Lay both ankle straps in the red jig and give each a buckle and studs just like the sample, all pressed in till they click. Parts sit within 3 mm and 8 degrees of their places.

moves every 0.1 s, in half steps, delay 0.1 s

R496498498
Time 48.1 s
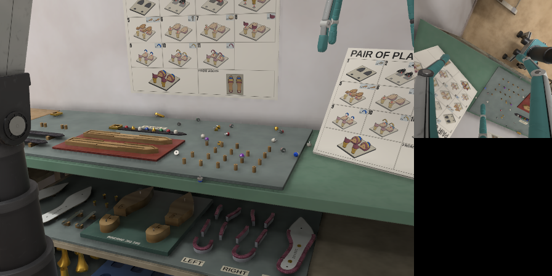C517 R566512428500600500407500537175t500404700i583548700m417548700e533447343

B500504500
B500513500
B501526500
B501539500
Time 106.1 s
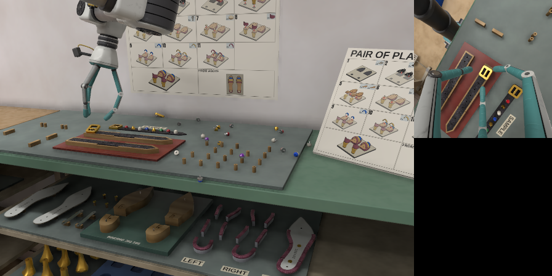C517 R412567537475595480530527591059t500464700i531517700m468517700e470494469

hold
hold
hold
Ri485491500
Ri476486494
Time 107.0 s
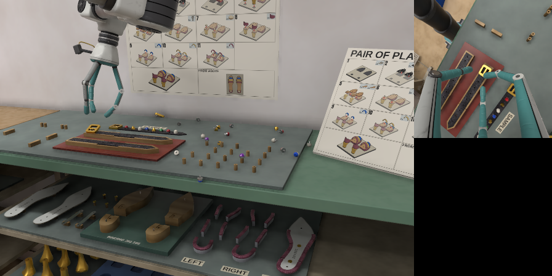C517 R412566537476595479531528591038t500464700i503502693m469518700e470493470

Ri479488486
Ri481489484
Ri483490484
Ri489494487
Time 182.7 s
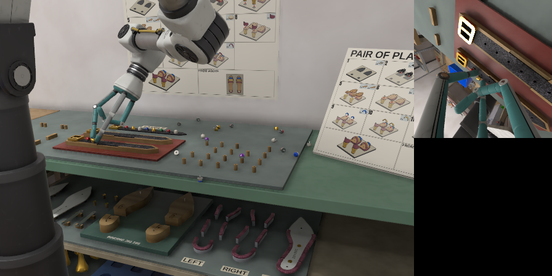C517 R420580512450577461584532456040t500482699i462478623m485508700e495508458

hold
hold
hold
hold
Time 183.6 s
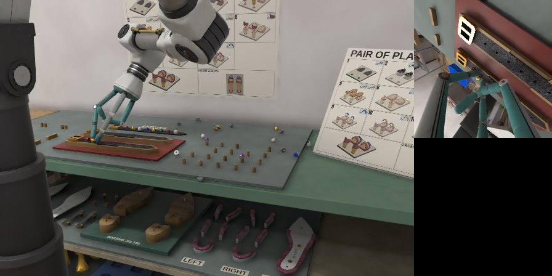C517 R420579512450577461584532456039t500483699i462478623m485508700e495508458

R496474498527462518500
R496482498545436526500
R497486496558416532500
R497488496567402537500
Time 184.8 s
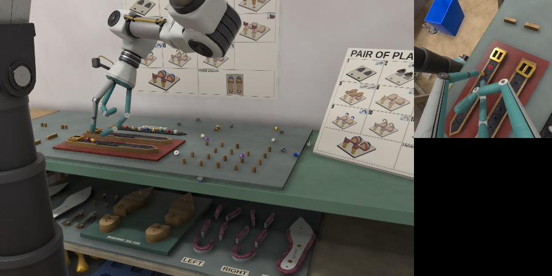C517 R420573512456585469521543588039t500483699i462478623m485508700e501505457

R495494496563386531500e516484503
R495492496561386530500
R495494496562384528500
R494494495560384527500
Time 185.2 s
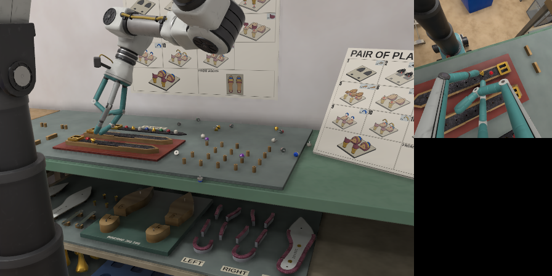C517 R420572511459587473458508590039t500483699i462478623m485508700e504503457

R494494495558384526500
R494494495558382523500
R495494496556382523500
R494494495557380521500
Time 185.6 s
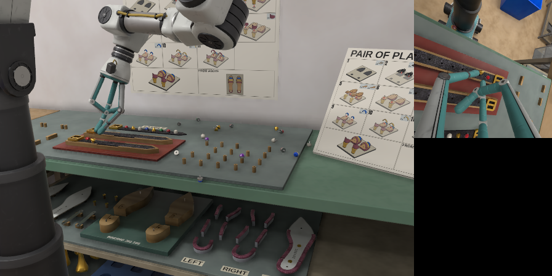C517 R419572511462590477414475544039t500483699i462478623m485508700e506501458

R495494496555380520500
R494496495553380519500e514476507
R495496496551380518500
R494496495552378516500
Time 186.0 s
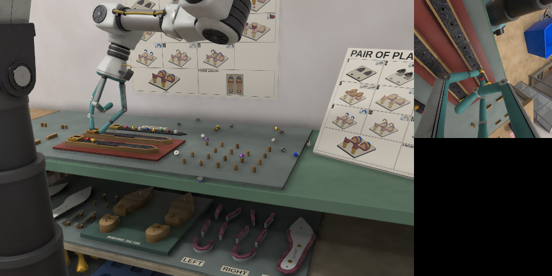C517 R419571511466592480412461473039t500483699i462478623m485508700e507498459

R495496496550378516500
R495496493548378515500
R495496493548376512500
R495496496548376512500
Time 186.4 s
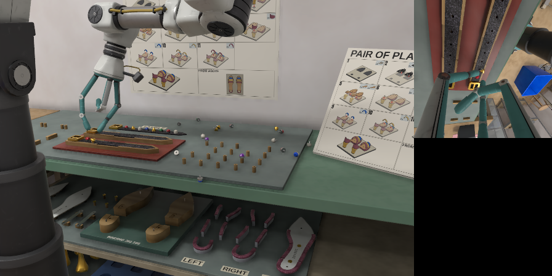C517 R419571510469594484454471416039t500483699i462478623m485508700e509494460

R495498496547376509500
R495498496545376508500
R495500496543378508500
R495502496537390507500
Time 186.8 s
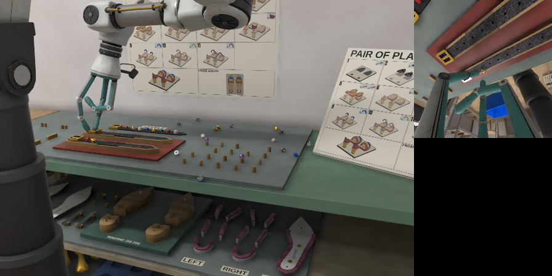C517 R419571510472595489520494402039t500483699i462478623m485508700e510491462

R495504496530410503500
R496504498519442502500
R496500498
hold
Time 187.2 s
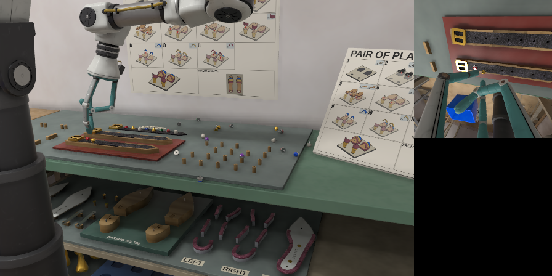C517 R419572510475596492567511427039t500483699i462478623m485508700e511488463

hold
hold
hold
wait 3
R491512496508500470500
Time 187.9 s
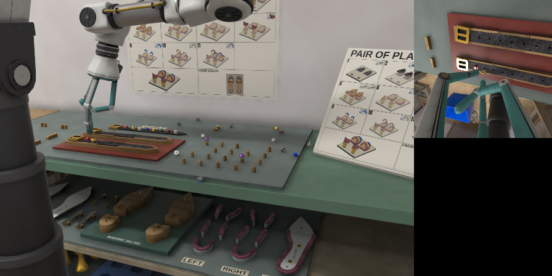C517 R419572510475596492570513430039t500483699i462478623m485508700e511487463

R487524494516500448500
R485528495516500448500
R489526499512500466500
R497520501
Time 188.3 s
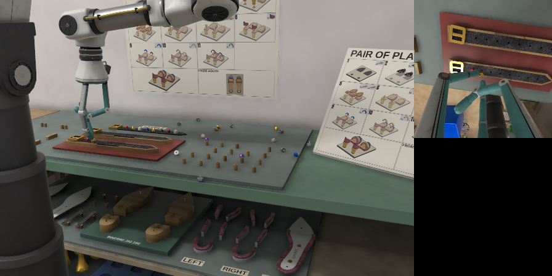C517 R419576509496600498572502431039t500483699i462478623m485508700e503487469

R500516500
hold
hold
R496500498
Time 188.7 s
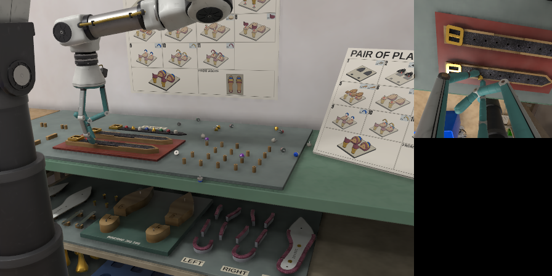C517 R419578510500600500572500431039t500483699i462478623m485508700e500488470

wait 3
Rt500502501m503499500
hold
Rt500503500m503498500
Rt500504500m503498500
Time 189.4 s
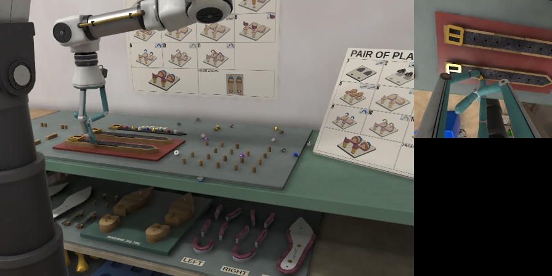C517 R419578510500600500572500431037t500484700i462478623m487508700e500488470

Rt500505499m503498500
Rm503498499
Rt500505499m504497499
Rt500505498m504496498
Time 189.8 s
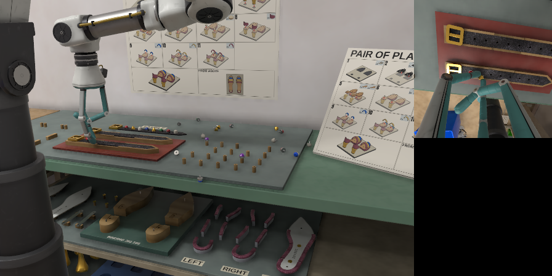C517 R419578510500600500572500431034t500488700i462478623m489508700e500488470

Rm504495498
Rm503493498
hold
Rt500503499m503494498
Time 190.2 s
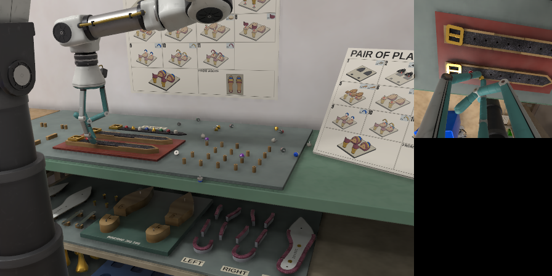C517 R419579510500600500572500431033t500489699i462478623m489507700e500488470

hold
hold
R501490498505508509500
R504482497508518520500
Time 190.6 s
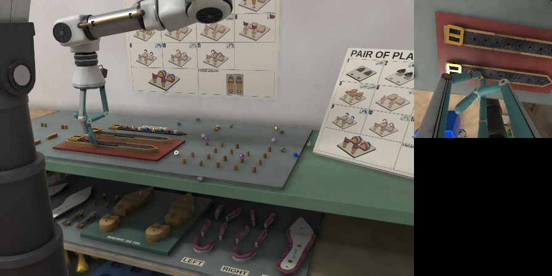C517 R419578510500600500572500431033t500488699i462478623m488507700e500488470

R511478496513534542500
R516482494515548561500
R519492494513558578500
R519500494510560585500
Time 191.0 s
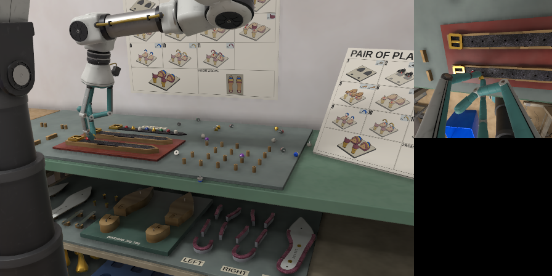C517 R419576510478597508555520419033t500488699i462478623m488507700e511491461

R518510495504558589500
R517518497500554587500
R513524500498542572500
R511524501499530553500
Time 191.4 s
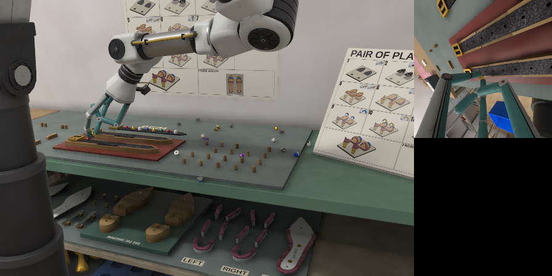C517 R420576510440577522513537408033t500488699i462478623m488507700e526500435

R504516502500516531500
hold
hold
hold
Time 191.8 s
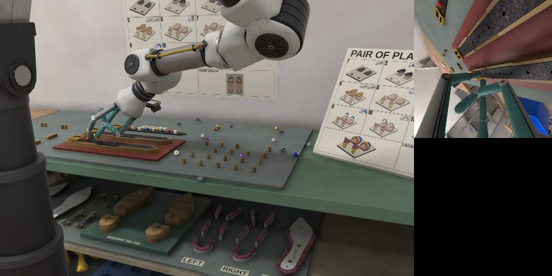C517 R420578511429565528497538407033t500488699i462478623m488507700e529503425

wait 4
R498500499
R499502497
hold
hold
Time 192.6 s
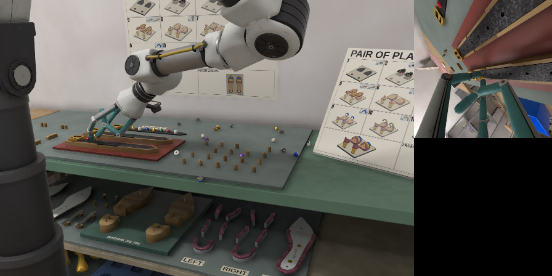C517 R420579511429565529497538407033t500488699i462478623m488507700e529503425

R496502498
R496504498
R496504498
R498504499
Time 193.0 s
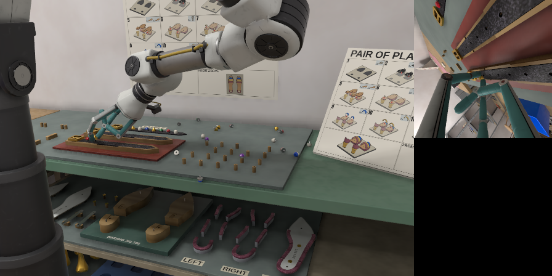C517 R420579510429565528497538407033t500488699i462478623m488507700e529503425

hold
R498502499
hold
hold
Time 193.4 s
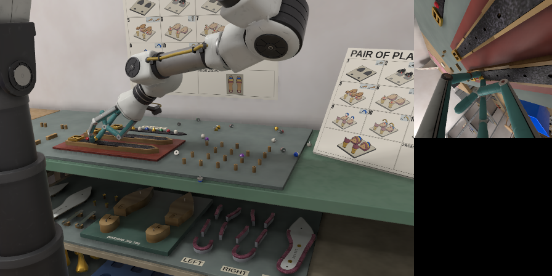C517 R420580511429565528497538407033t500488699i462478623m488507700e529503425

hold
hold
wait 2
Rt500498499m497502500
R496498498
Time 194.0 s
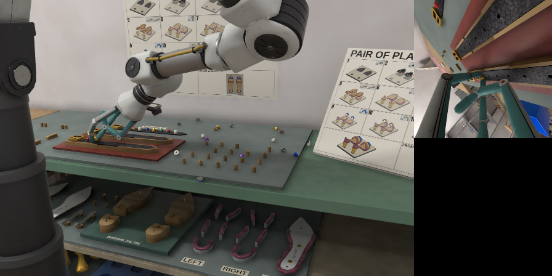C517 R420580511429565528497538407033t500488699i462478623m488507700e529503425

hold
Rt500496501
hold
hold
